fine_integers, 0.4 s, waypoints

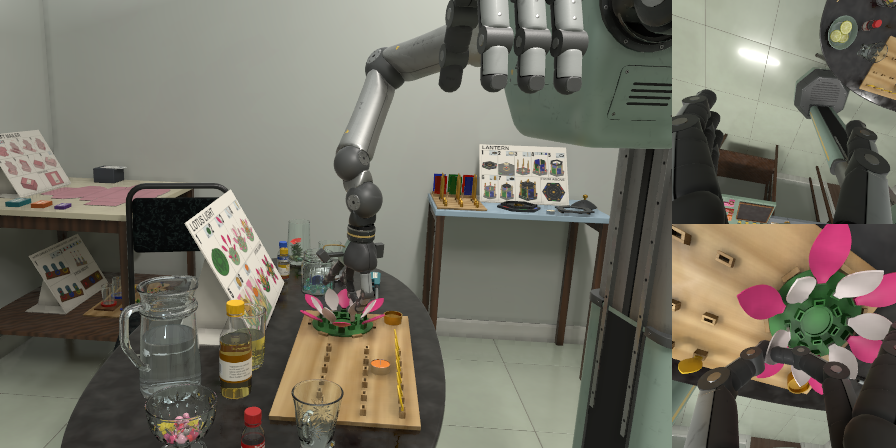R 323 -361 85, 3 -9 -100, 33 -94 10, 0, tips 0 -19 145, 23 101 130, 0 -5 135, -23 103 129. L 376 414 550, 0 0 -100, 0 -100 0, 126, tips 0 76 145, 23 -74 147, 0 -74 147, -23 -74 147. Base. Camera 537 823 530, -14 -97 -22, -99 13 3
32336,-36113,8486,30012,5094,166,0,0,-1931,14530,2303,10139,13032,0,-548,13453,-2303,10260,12908,37612,41369,55002,31405,3,-28,12610,0,7574,14486,2303,-7409,14653,0,-7409,14653,-2303,-7409,14653,0,0,0

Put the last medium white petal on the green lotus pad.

32251,-36124,7804,30047,4814,432,0,0,-1189,14253,2303,10282,12891,0,-1033,13189,-2303,10219,12909,37572,41347,55022,31401,2,-11,12610,0,7574,14486,2303,-7410,14653,0,-7410,14652,-2303,-7410,14652,-14,16,3
